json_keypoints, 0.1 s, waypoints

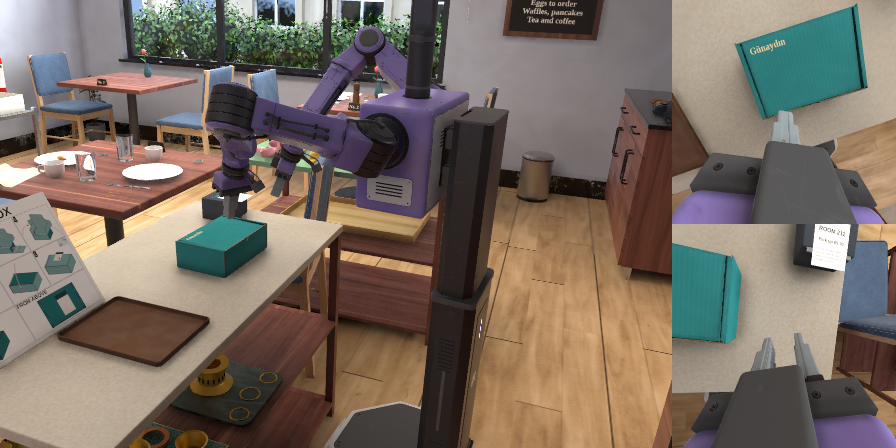R 518 -133 158, 42 -8 -91, 34 -91 24, 30. L 497 149 174, 26 -12 -96, -42 -91 0, 0. Base. Camera -379 1367 722, 39 -85 -36, -90 -43 3
{"right": {"points": [468.1, -123.4, 266.8, 509.5, -110.6, 152.2, 526.4, -156.1, 164.1]}, "left": {"points": [465.9, 163.9, 289.1, 493.0, 140.1, 174.2, 501.3, 158.3, 174.1]}, "base": [0.0, 0.0, 0.000]}

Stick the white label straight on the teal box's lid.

{"right": {"points": [495.9, -141.5, 179.8, 583.5, -165.0, 97.4, 603.0, -185.0, 138.9]}, "left": {"points": [511.4, 121.7, 311.0, 546.0, 118.1, 195.7, 563.7, 124.4, 202.6]}, "base": [-0.1, 0.0, 0.000]}
